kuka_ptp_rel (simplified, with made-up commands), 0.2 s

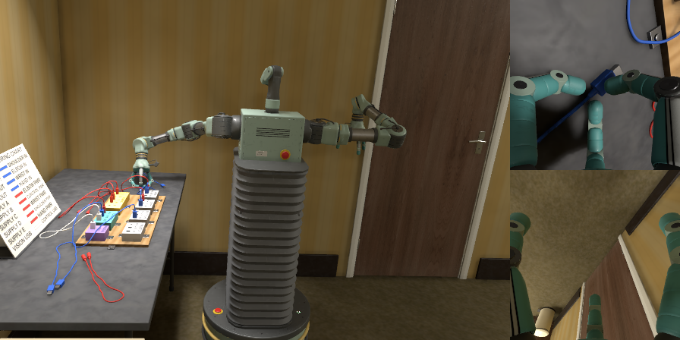R joints 97 101 -68 129 -133 149 150, 232 -474 273, 0 0 -100, 100 0 0, 142, tips 0 -82 147, 71 41 147, -71 41 147. L joints 78 21 112 70 -92 -90 -49, 248 619 7, -54 -7 -84, -83 -11 54, 24, tips 0 20 133, 17 -10 133, -17 -10 133. Torso joints 312. Base. Camera -1807 252 719, 96 -10 -27, -9 -99 7

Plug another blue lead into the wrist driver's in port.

R: PTP_REL {A1 0.00, A2 -0.08, A3 0.05, A4 0.03, A5 -0.03, A6 0.08, A7 0.05}
L: PTP_REL {A1 -0.16, A2 0.13, A3 0.10, A4 -0.35, A5 0.03, A6 -0.05, A7 0.20}
L: GRIP(24.7)
